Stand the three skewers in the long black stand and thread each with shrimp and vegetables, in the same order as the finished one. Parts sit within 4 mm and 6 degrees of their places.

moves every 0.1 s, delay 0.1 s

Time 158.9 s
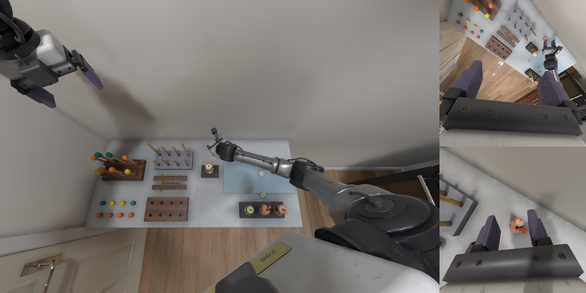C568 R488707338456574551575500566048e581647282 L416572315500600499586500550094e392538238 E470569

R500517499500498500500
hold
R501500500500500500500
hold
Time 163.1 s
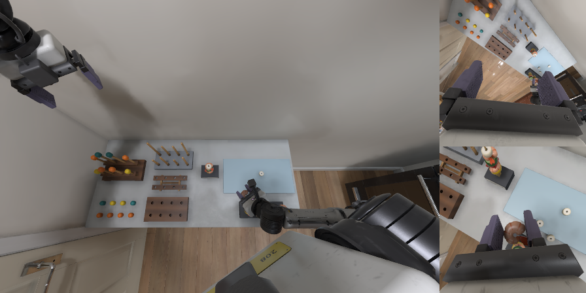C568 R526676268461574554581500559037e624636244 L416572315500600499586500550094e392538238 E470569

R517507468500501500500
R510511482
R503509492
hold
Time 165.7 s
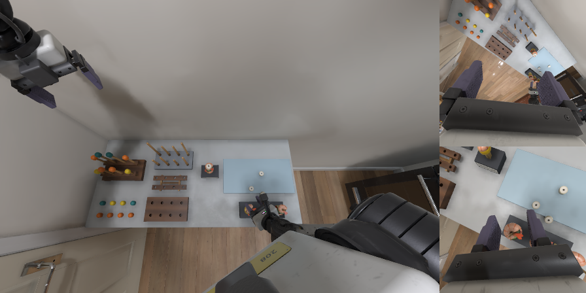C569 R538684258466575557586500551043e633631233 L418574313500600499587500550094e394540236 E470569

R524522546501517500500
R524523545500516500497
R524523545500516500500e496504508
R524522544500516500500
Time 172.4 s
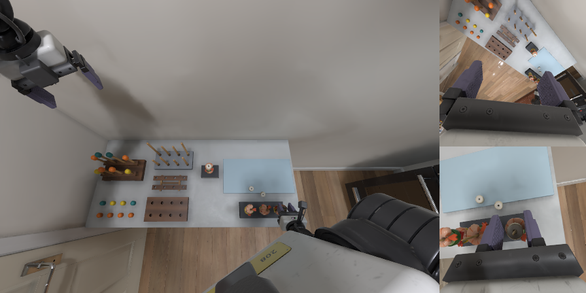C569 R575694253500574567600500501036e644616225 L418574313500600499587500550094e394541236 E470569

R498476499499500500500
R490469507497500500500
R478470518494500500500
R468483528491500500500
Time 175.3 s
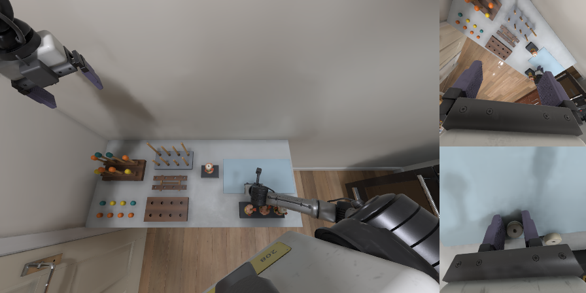C569 R545726280500594535600500501028e615646243 L418574313500600499587500550094e394541236 E470569

R500500500500500500497
hold
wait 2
R500490500
R500478500e508496498
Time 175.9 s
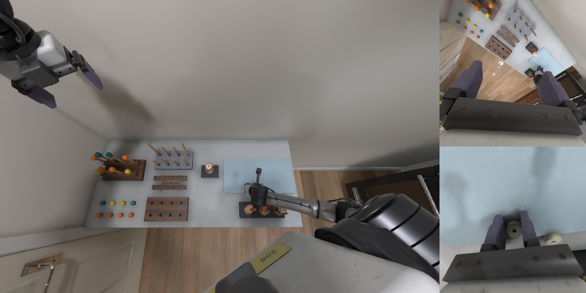C569 R545726280500594535600500501027e615646243 L418574313500600499587500550094e394541236 E470569

R501466499500501500500e512493498
R502457496499502500500e514491498
R505453492500505500500
R508454485500509500500
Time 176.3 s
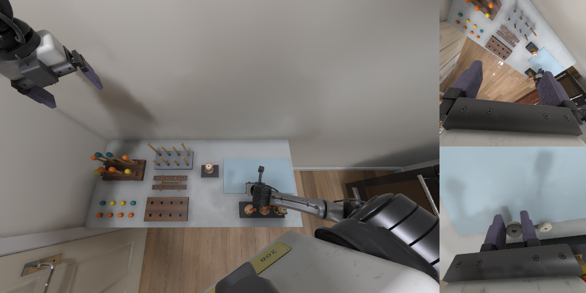C568 R543711282500594534600500499027e618641245 L416572315500600499586500550094e392538238 E470569

R511457477500513500500
R513459472500516500500
R515461470500517499500
R515463469500518499500e505490464
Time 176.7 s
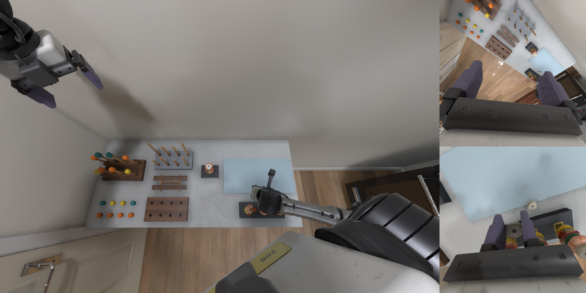C569 R549696272505594534599501485027e625639235 L418574313500600499587500550094e394540236 E470569

R516470467500518500500e505488460
R516481466500516500500
R512496474500511499500
R507507484500506499500
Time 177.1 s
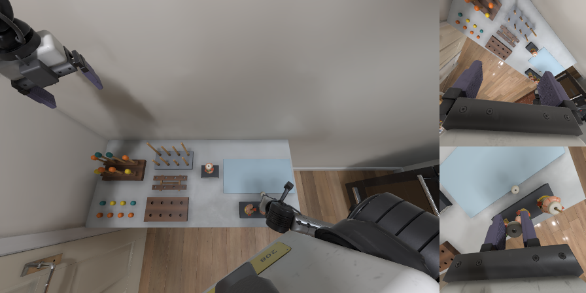C569 R556681257514594531591500459027e628634220 L418574313500600499587500550094e394541236 E470569

R502509494500503500500
R501504498
hold
hold
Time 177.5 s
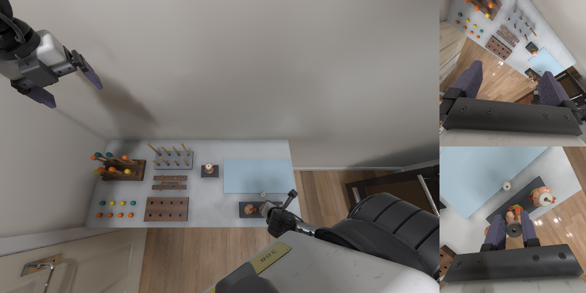C568 R556682255516594530589500454027e627630218 L416572315500600499586500550094e392538238 E470569

R500506500
R499513500
R499518500
R500519500
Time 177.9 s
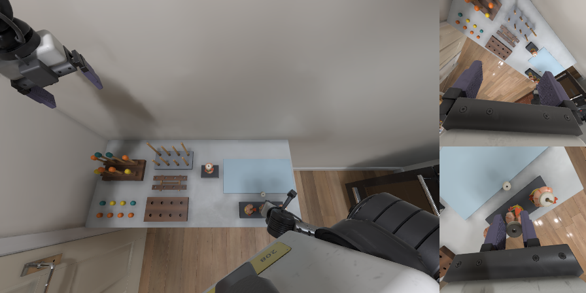C568 R556684255516594530589500454027e626630218 L416572315500600499586500550094e392538238 E470569

R500520500
R500519499500500500509
R499512499
R500504500
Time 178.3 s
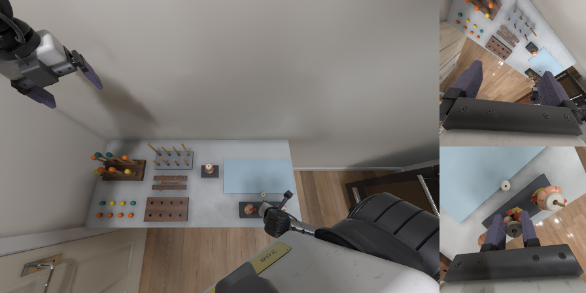C568 R556691255516594530589500454027e625632219 L416572315500600499586500550094e392538238 E470569

hold
hold
hold
R499490498
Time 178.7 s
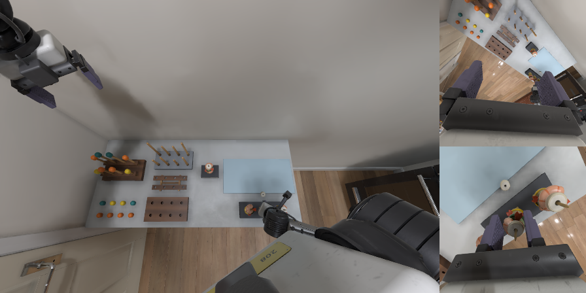C568 R556694255516594530589500454036e625632219 L416572315500600499586500550094e392538238 E470569

R499479498
R500472504497497502500
R502473512493494504500
R503486518489491505500
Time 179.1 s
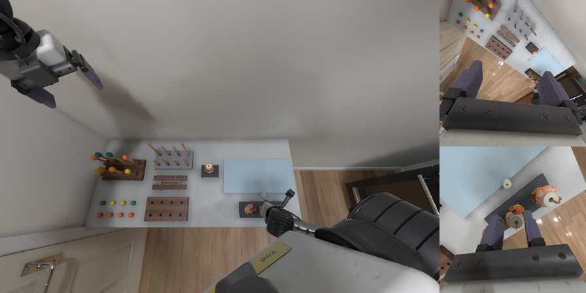C568 R555685256513595528590500456036e627630220 L416572315500600499586500550094e392538238 E470569

R503502517487490505500
R503517513487489505500e510496529
R503527508486489505500e507497526
R502532506486489504500e503499526
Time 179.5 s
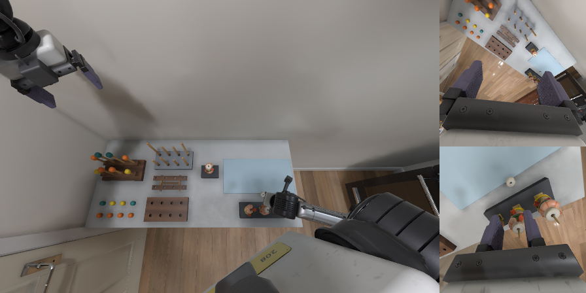C568 R557687262503599511595500470036e632628232 L416572315500600499586500550094e392538238 E470569

R502532507486489504500e500501527
R502532507486489503500e497503526
R503531507486489503500e494506525
R502531507486490502500e491507524
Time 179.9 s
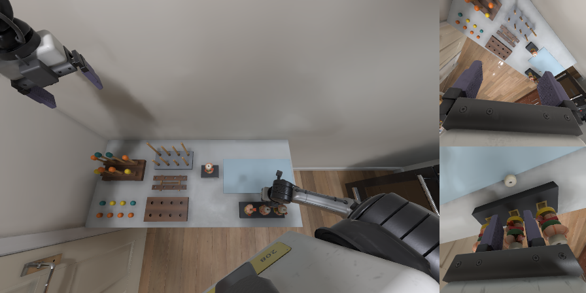C568 R558701265498599490599500486036e632629243 L416572315500600499586500550094e392538238 E470569

R502530506486490501500e488509522
R501523505489492501500e489508516
R501516504492494501500
R501508502
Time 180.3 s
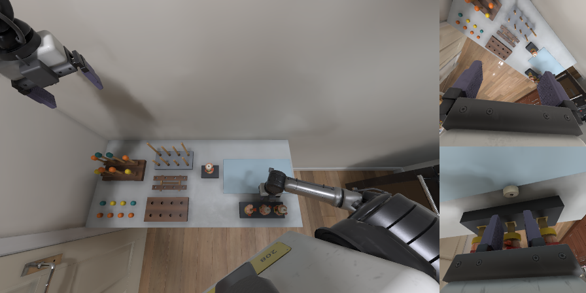C569 R560714265499596472600501499036e630634250 L418574313500600499587500550094e394541236 E470569

hold
R500500499
hold
R500501500
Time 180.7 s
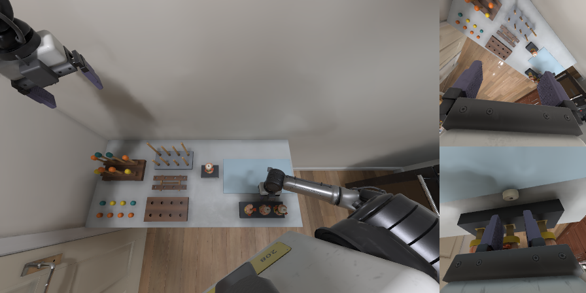C569 R560716265499595470600501501036e628635251 L418574313500600499587500550094e394540236 E470569

R500509499
R501517498
R500520498
R501519499500500499497
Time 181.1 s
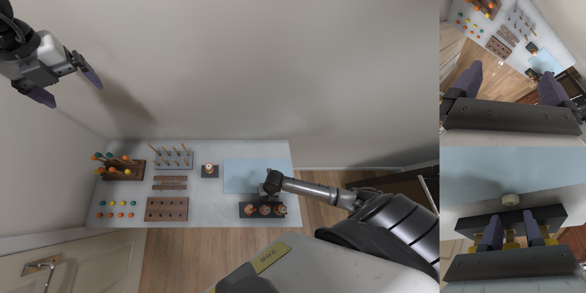C569 R560720265499595470600501501036e627636251 L418574313500600499587500550094e394541236 E470569

R500517500
R500514500
hold
R500502500
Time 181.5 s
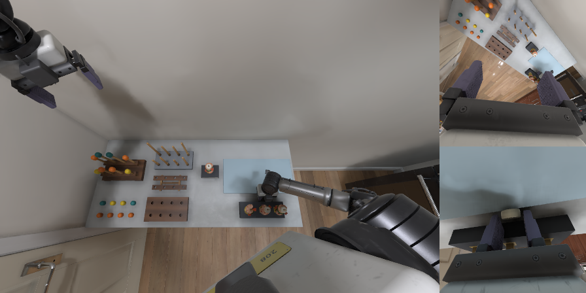C569 R560727265500595470600500501036e624639250 L418574313500600499587500550094e394540236 E470569

R500500500500500501497
hold
R501500500500500500497
hold
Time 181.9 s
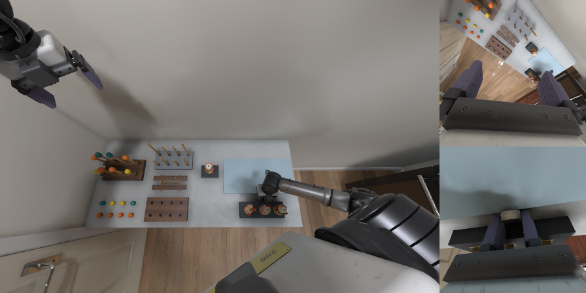C569 R561727265499595470600501501027e624639250 L418574313500600499587500550094e394540236 E470569

R500500500500500500497
hold
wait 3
R500490500
R500478500e509493499
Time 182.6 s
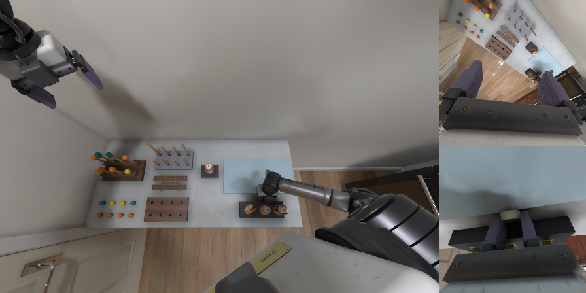C569 R561727265499595470600501501027e624639250 L418574313500600499587500550094e394541236 E470569

R500464500499500500500e514489501
R498455498498500500500e515486505
R494450495495500499500e512487509
R489449491491500500500e506492510
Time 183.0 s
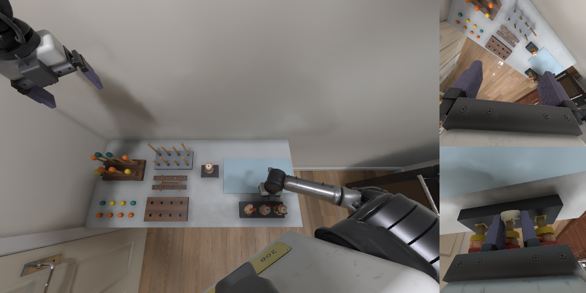C568 R558711267499595469600501501027e627632254 L416572315500600499586500550094e392538238 E470569

R484451487487500500500e500499510
R481452484484500500500e493505509
R476456481483500500500
R472461477482500500500
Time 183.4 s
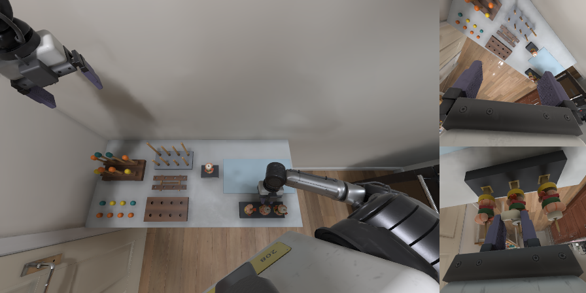C568 R553690262500589454600501501027e628631258 L416572315500600499586500550094e392538238 E470569

R467472473481500499500e474518511
R466484472482500499500e472517515
R473498479487500500500e478512514
R483508486492500500500e486509506
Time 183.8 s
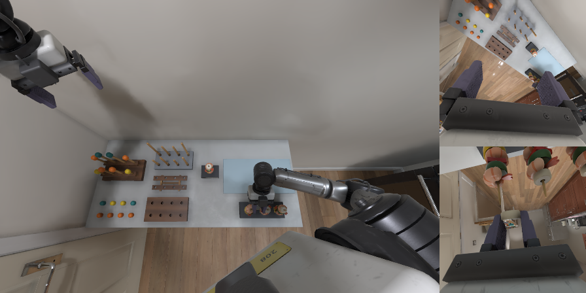C569 R540680248500573431600500500027e620640259 L418574313500600499587500550094e394541236 E470569

R493508494
hold
R500501500
hold
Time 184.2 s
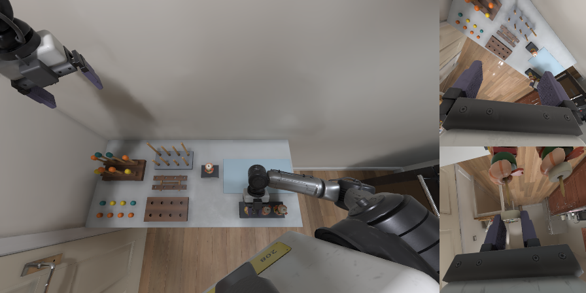C569 R537682245501569428600500500027e616642261 L418574313500600499587500550094e394540236 E470569

hold
hold
R500506500
R500512501
R500517500
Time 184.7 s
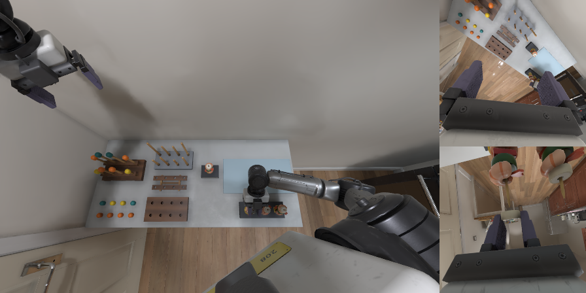C569 R537683245500570428600500500027e616642261 L418574313500600499587500550094e394540236 E470569

R500519500
R500521500
R500519501500500500509
R500512501
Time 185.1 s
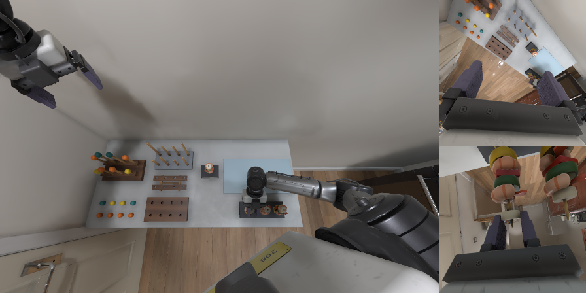C569 R537691245500569428600500500027e615643260 L418574313500600499587500550094e394540236 E470569

hold
hold
hold
hold
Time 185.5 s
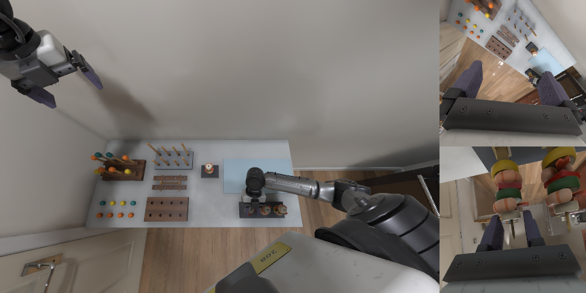C569 R537694246500569428600500500035e614644260 L418574313500600499587500550094e394540236 E470569

hold
hold
R500491504501500500500
R501481509503500500540
R504475515508500500540
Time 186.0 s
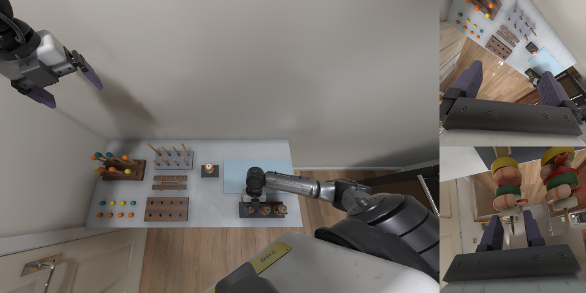C569 R537693246500570428600500500036e615643260 L418574313500600499587500550094e394540236 E470569

R506474517513500500540e512490508
R507478516517500500540
R508483514518500500540
R508486514518500500540
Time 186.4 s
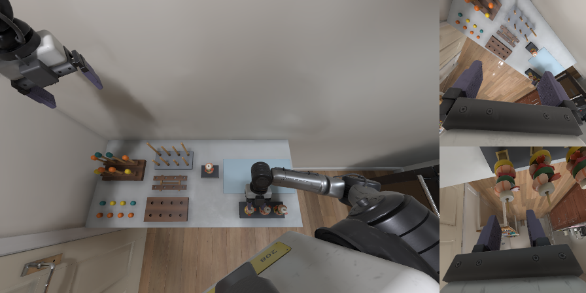C569 R540682253500583444600500500048e619639264 L418574313500600499587500550094e394540236 E470569

R508486514518500500540
R508487513518500500532
R508488512516500500500
R506490510513500500500
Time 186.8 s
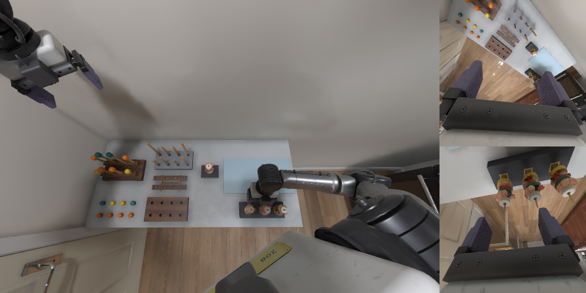C569 R543676259500595468600500500084e624635266 L418574313500600499587500550094e394540236 E470569

R504493507509500500500
R502497504505500500500
R500499501
hold
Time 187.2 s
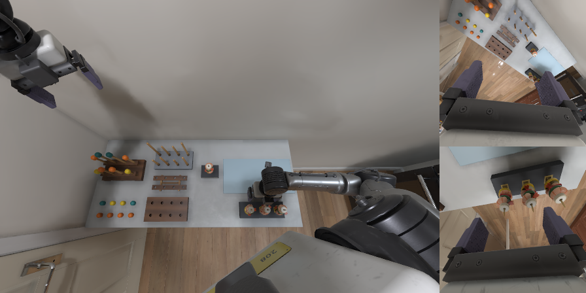C569 R545674262500598479600500500094e626633267 L418574313500600499587500550094e394540236 E470569

hold
hold
hold
hold
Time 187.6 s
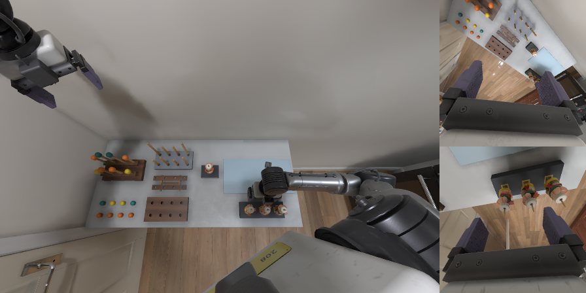C569 R545674262500598479600500500094e626633267 L418574313500600499587500550094e394540236 E470569

hold
hold
hold
hold
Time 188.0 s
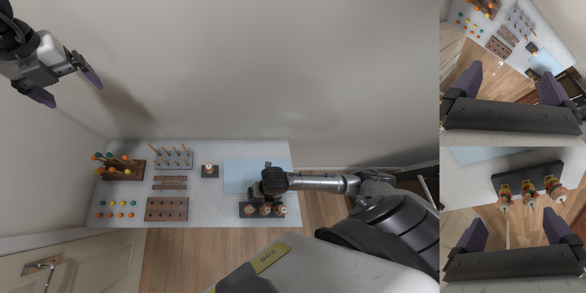C569 R545674262500598479600500500094e626633267 L418574313500600499587500550094e394540236 E470569

done
